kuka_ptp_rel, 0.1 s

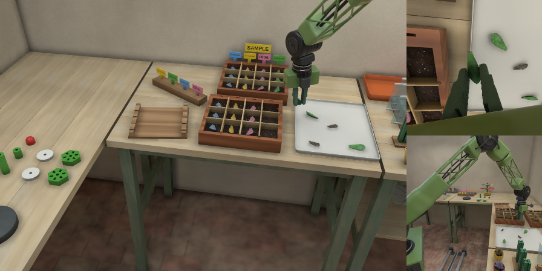R joints 1 45 95 -7 42 20, 907 -40 74, -3 -8 -100, -27 -96 9, 19. Torso joints 622. Base. Camera -31 787 831, 72 -35 -60, -43 -90 1

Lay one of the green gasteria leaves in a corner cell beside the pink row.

PTP_REL {A1 -1.36, A2 0.87, A3 -2.22, A4 0.97, A5 1.78, A6 5.89}
GRIP(18.3)
